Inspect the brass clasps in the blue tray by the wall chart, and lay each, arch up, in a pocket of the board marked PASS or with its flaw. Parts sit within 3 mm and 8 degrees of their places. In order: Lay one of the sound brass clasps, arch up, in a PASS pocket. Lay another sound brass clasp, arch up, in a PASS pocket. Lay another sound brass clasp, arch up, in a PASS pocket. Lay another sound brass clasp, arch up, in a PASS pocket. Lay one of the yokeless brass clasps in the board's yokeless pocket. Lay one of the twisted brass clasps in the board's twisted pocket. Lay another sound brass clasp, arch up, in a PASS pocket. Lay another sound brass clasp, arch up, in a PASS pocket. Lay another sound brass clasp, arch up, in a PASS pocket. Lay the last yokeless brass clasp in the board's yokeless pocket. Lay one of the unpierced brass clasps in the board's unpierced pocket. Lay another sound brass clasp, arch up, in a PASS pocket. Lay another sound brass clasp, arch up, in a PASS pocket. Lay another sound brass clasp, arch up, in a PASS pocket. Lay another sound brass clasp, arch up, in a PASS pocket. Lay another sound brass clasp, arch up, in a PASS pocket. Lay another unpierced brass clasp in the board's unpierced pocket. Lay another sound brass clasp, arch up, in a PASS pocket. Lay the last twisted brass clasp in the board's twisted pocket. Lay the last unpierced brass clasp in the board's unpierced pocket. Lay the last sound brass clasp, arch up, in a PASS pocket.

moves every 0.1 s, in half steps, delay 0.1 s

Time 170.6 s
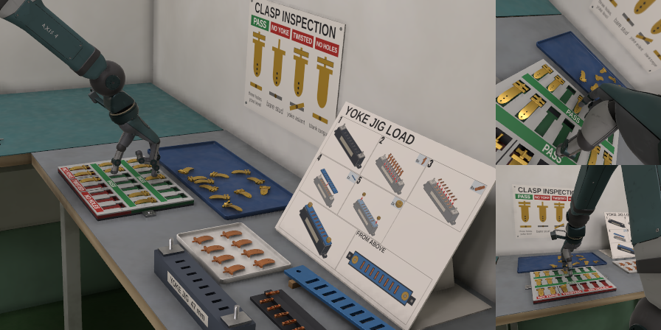C520 R445654650482598490587520546056t515498625i515596625m506544574e368545605

R504504501
hold
hold
hold
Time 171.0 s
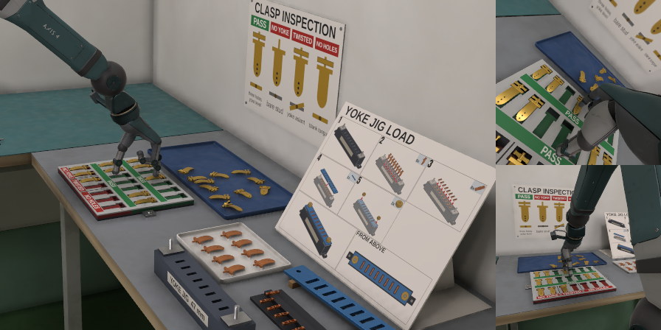C520 R446654650482598491587520546056t515498625i515596625m506544574e368545605

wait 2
Ri500500501
R500496500500500500500
R500490500
R504486499499502503500
R509490495
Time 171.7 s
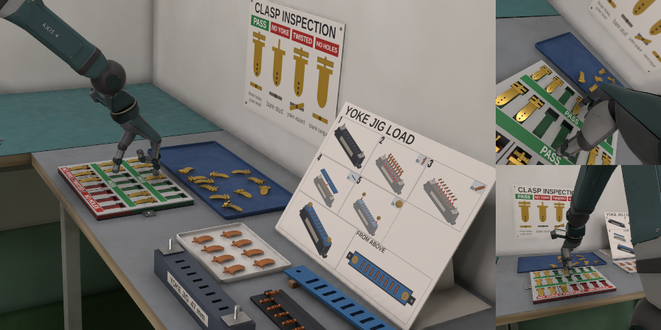C520 R446652650482598490587521545056t515498625i515596626m506544574e368545605

R520496491500504500500
R533498484500506500500
R544498480500508500500
R547498477500508500500
